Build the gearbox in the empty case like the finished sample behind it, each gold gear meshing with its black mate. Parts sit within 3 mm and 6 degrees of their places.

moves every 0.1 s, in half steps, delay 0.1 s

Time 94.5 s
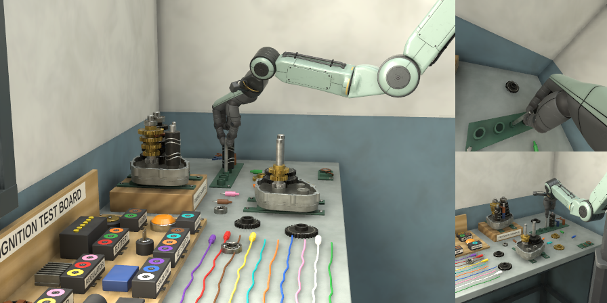C512 R499586699496600504435494576000t519543648i522566650m508553586r486549577e607536652

Rm500500496r500500497
Rm500500496r500500497
R500490500m500500496r500501497
R500474500
R504458494t503519494m500500497r500501497
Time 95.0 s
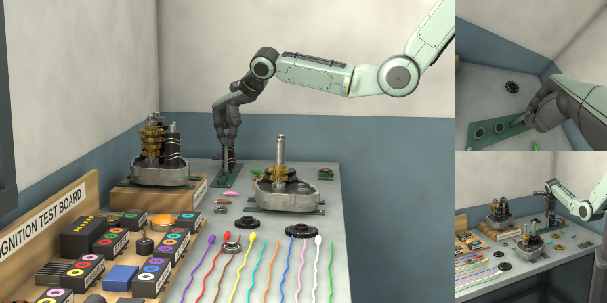C512 R499585699496600504435494576000t519543648i522566650m508553580r486549572e607536652

R512442482500502500500
R527446458500504500500m500501498r500501497
R542462430500506500500
R555476415500508500500
R557480409499508498500
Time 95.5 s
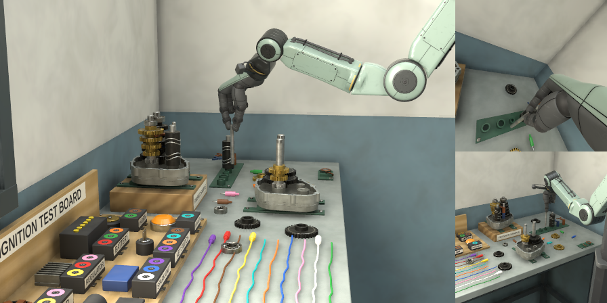C512 R504573691495600504437494577000t518543649i522566650m508554577r486551568e611539647

R557480409499508498500t505520493i503481493m500500499r500501500
R555480410499508498500
R557482409499506496500
R557482408499506496500
R557480408499508498500
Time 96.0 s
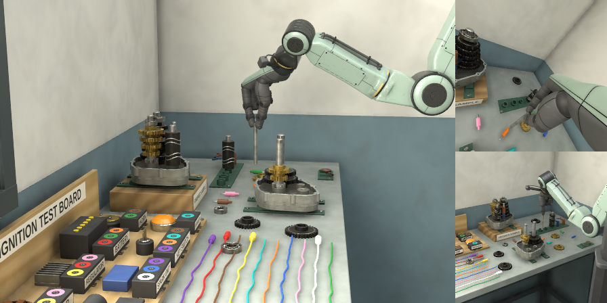C512 R520567666496600505442493581000t519543649i522566650m508554576r486552568e623546637

R555480410499508498500
R555480410499508498500
R555480410497508499500
R555490410497508497500
R554506413499508496500
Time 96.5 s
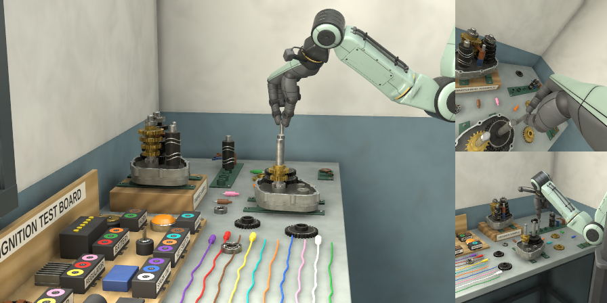C512 R535562641495600505448493585000t519543649i522566650m508554576r486552568e631548629

R542526430
R524546461499502498500
R509546486
hold
R500504500
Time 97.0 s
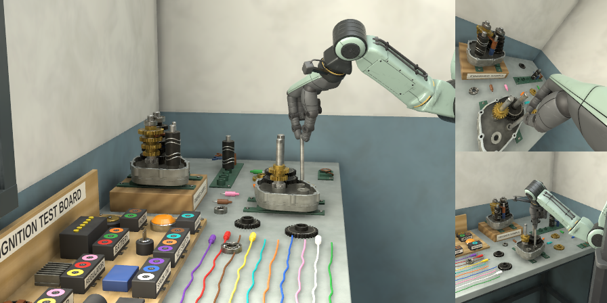C512 R544569626497600505452494587000t519543649i522566650m508554576r486552568e638550627

hold
hold
R501502502503500503500
R500506506507500506500t506520493i503482493
R501508504507500506500
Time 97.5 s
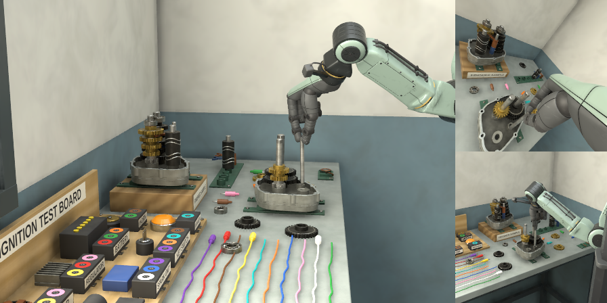C512 R544570626496600506452493587000t519543649i522566650m508554576r486552568e638550627

R501510502
R500510500
R500510500
R500512500
R500512500
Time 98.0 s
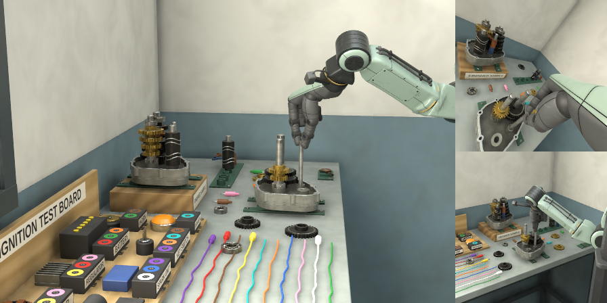C512 R544572627494599509452489587000t520543649i522566650m508554576r486552568e641551627

R500508500
hold
hold
hold
R501508502
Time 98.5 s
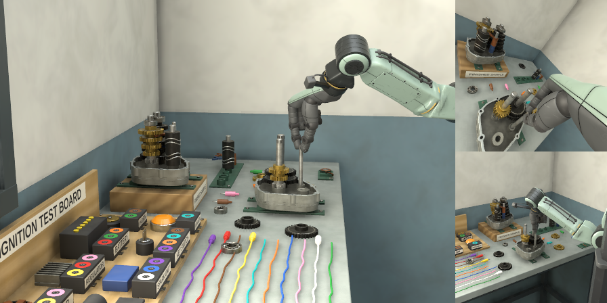C512 R544574627494599509452489587000t520543649i522566650m508554576r486552568e641551628

R501516502
R501514502
hold
hold
hold
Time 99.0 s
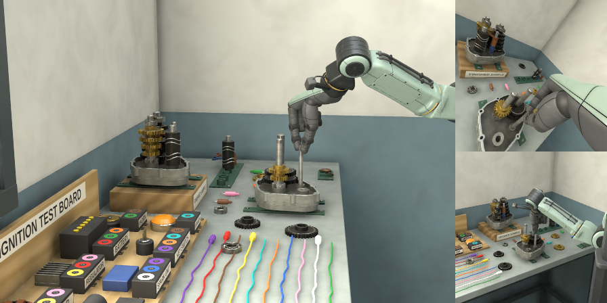C512 R544575627493599508452489587000t520544648i522566650m508554576r486552568e642551628

R498506501t502510497i501490497
R498500501t500499500i500499500
R498500501i500501500
Rt500499500
hold
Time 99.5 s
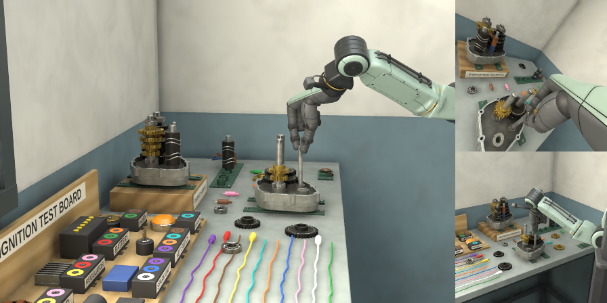C512 R543575627493599508452489587000t520542649i522568651m508554576r486552568e641551628

Rt500499500i500501500
Rt500495500i499505499m500500501r500500501
Rt500491500i498510499m500500502r500498505
Rt500493500i499509499m500499508r500497508
Rt500497500i499505500m500499505r500497508
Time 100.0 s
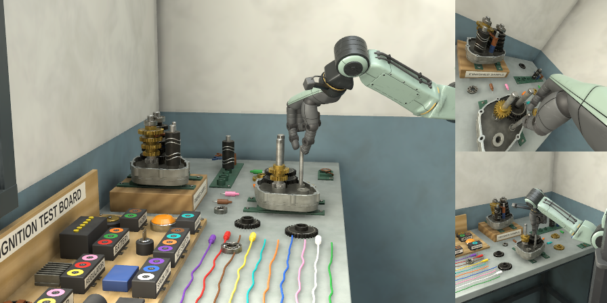C512 R544575627494599509452489587010t519536649i521575650m508554577r486550571e641551628

Rt500501500m500499509r500499506
Ri500499500r500500504
Rm500500506
hold
Rm500500502r500500501
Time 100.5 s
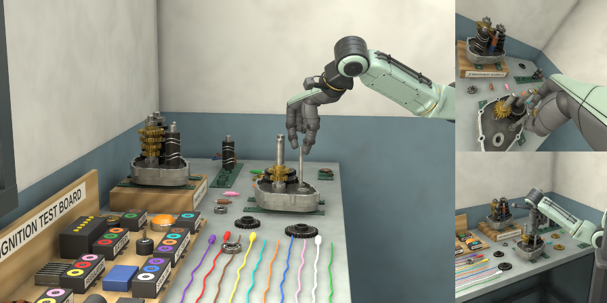C512 R544575627494599509452489587011t519535649i521578650m508552588r486549579e641551628

hold
hold
hold
hold
hold
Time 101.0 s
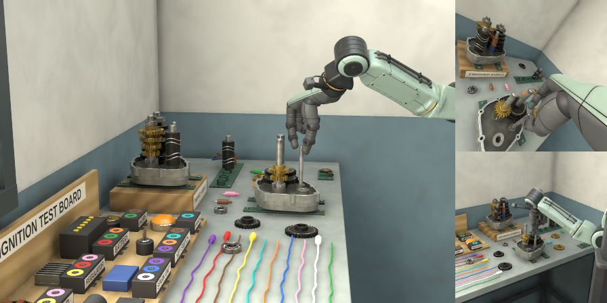C512 R544575627494599509452489587010t519535649i521577650m508552589r486549580e641551628

hold
hold
hold
R500484500t500498500i500501500
R500470504
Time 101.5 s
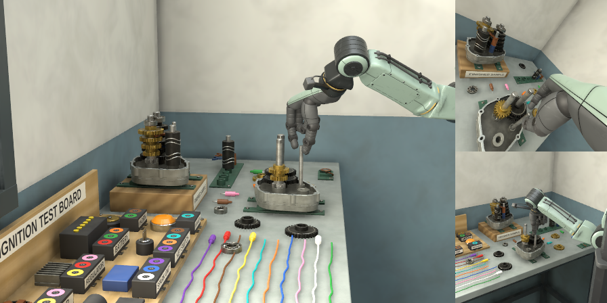C512 R544575627494599509452489587010t519535649i521577650m508552589r486549580e641551628

R493468520498502501500
R484478543495504504500
R475500568494504507500
R469518587494506507500
R466528596494506507500
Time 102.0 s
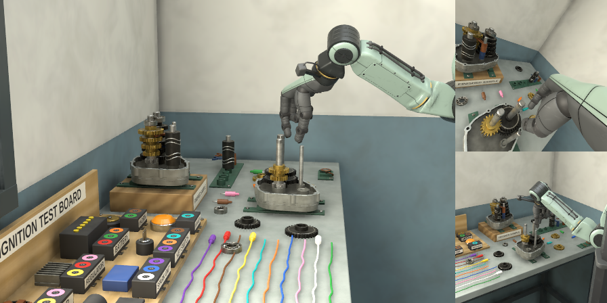C512 R539570638491599505455491589013t519533649i521578650m508552589r486549580e639550629

R466528596493506509500
R466528595494506511500
R466528595495506510500
R466528595495506508500
R466528596495506508500
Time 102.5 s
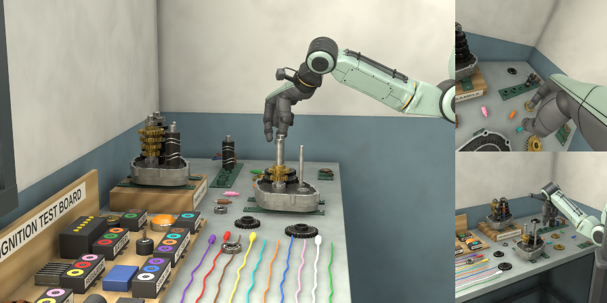C512 R530578664484599499460495592013t519533649i521578650m508552589r486549580e637550635

R466528596495506510500
R466528595495506510500
R466530595495506510500
R466528595495506510500
R466528595495506510500
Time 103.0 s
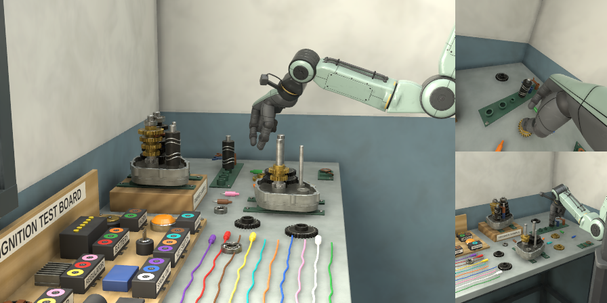C512 R520586690476597494465498594013t519533649i521578650m508552589r486549580e630548643

R466528595495506510500
R466528595495506510500
R467528592495506510500
R472524577497504508500
R479518557498504507500
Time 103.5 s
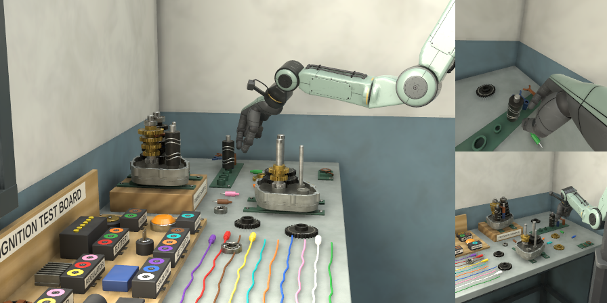C512 R510593715468594490470500595013t519533649i521578650m508552589r486549580e620543654

R490508530
R497502508
hold
hold
hold
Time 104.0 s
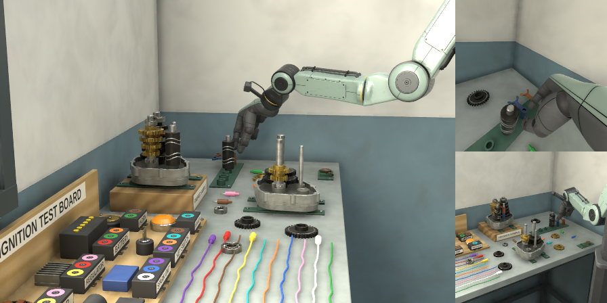C512 R508595721465593490472500596013t519533649i521578650m508552589r486549580e616540658

hold
hold
hold
R485506510
R470516522
R474528521
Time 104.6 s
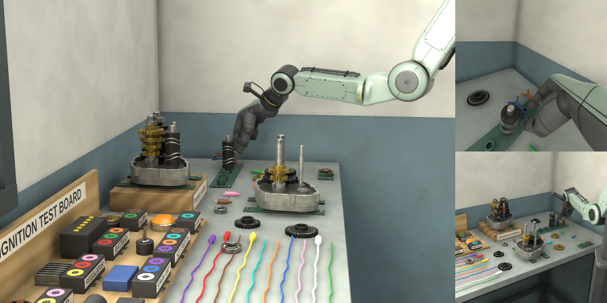C512 R507596722465593490472500596013t519533649i521578650m508552589r486549580e615539659

R489540511
R499534503
R502522499
R502510499
hold
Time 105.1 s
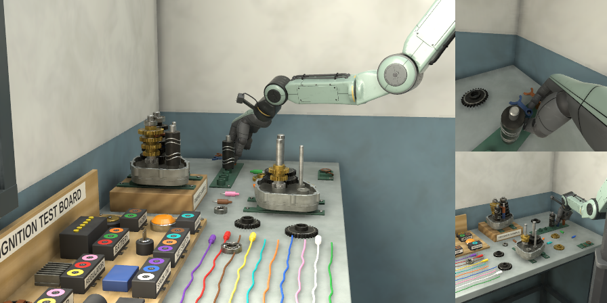C512 R504604725465593490472500596013t519533649i521578650m508552589r486549580e610536662

hold
Rt500502500i500499500
R500500500t500506500i500496500
hold
Rt500505500i500496500
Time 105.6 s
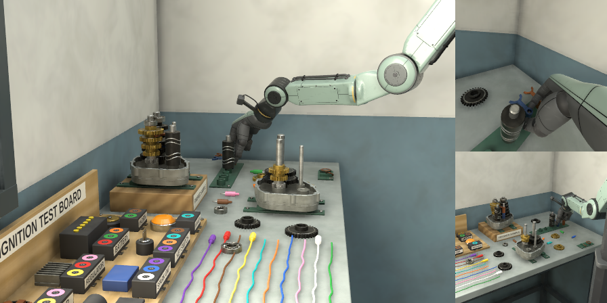C512 R504604725465593490472500596010t519535649i521577650m508552589r486549580e610536662

Rt500504500i501495500
Rt500504500
Rt500503499i500497499
Rt501508497i501492497m500500497r500500497
Rt502514495i502487495m500500496r500500496
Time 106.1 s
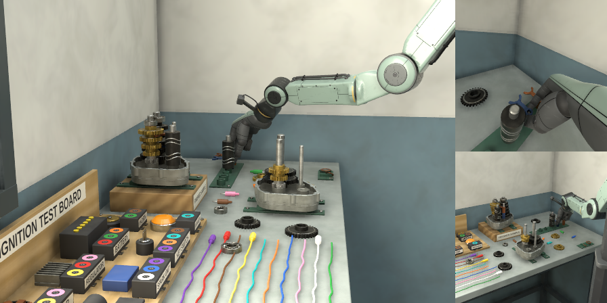C512 R503604725465593490472500596004t519540649i521573651m508552589r486549580e610536662

Ri502486495
Rt501514496m500500496r500500497
Rm500500496r500500497
Rt502514496m500500496r500500497
Rm500500496r500501497
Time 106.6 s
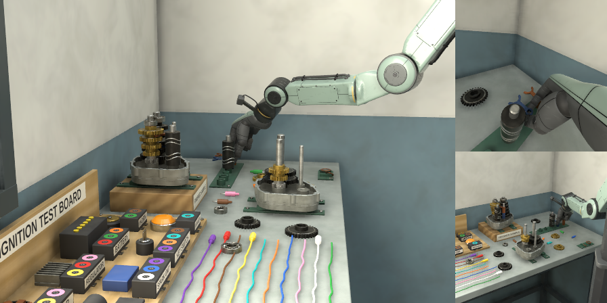C512 R503604725465593490472500596002t519541648i521572650m508553583r486549574e610536662

Rm500500496r500501497
hold
Rm500500497r500501497
R500498500
Rm500501498r500501497
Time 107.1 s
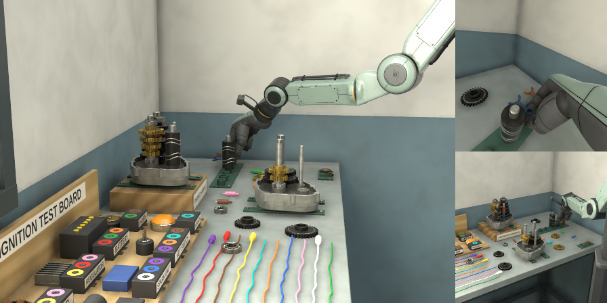C512 R503604725465593490472500596002t519541648i521572650m508553578r486550570e610536662

hold
hold
R502482499
R502462499
R501436502
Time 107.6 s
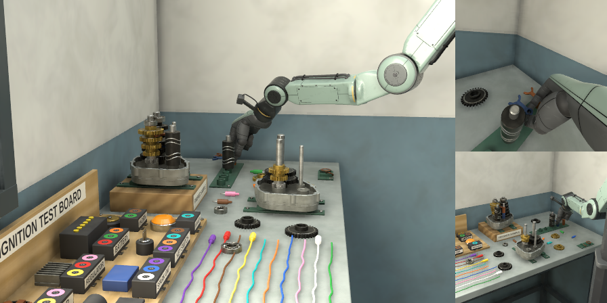C512 R504603725465593490472500596003t519541648i521572650m508554576r486551567e610536662

R504418499
R514414482498502501500
R527422460498506501500
R544444436500508500500
R558470416500512500500
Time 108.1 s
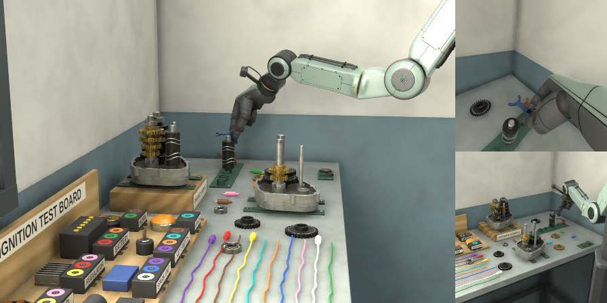C512 R507583721464593490474500597003t519541648i521572650m508554576r486551567e615539658

R560484406499512503500
R554488402499512503500
R547488398498514501500
R534488395498514501500
R522488391498512501500
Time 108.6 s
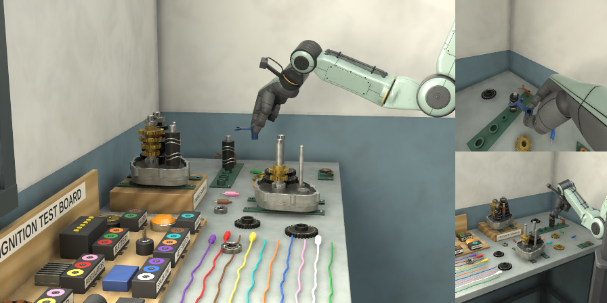C512 R521576696462592495486499599003t519541648i521572650m508554576r486551567e631548644

R511490389498512501500
R500488389498512501500
R496488388498512501500
R493490404498512501500
R495492425500508500500t504514496i502487496r500501500
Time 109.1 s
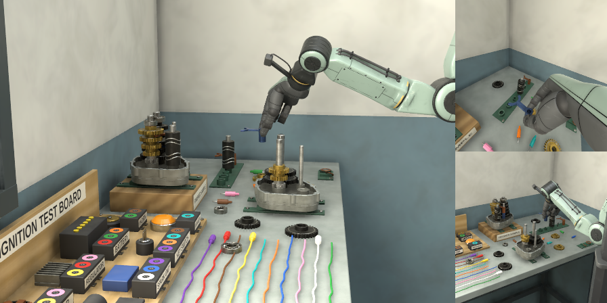C512 R524573666460591499498500600003t519541648i521572650m508554576r486551567e633549635

R496496456500504500500
hold
hold
hold
hold
